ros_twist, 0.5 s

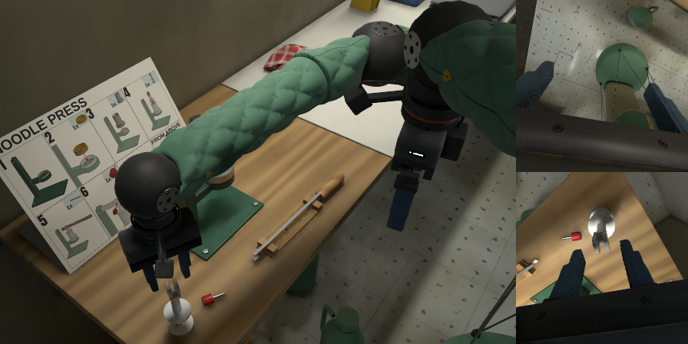R 759 450 171, 0 0 -100, 60 80 0, 44. L 444 312 376, 0 0 -100, 0 -100 0, 110. Base. Camera 433 799 821, 31 -66 -68, -91 -42 0

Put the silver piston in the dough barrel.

right_twist: {linear: {x: -0.001, y: -0.001, z: -0.061}, angular: {x: 0.01, y: 0.01, z: 0.02}}
right_gripper: {position: 0.044}
left_twist: {linear: {x: 0.000, y: -0.001, z: 0.000}, angular: {x: 0.00, y: 0.00, z: 0.00}}
left_gripper: {position: 0.110}
cmd_vel: {linear: {x: 0.000, y: 0.000}, angular: {z: 0.000}}
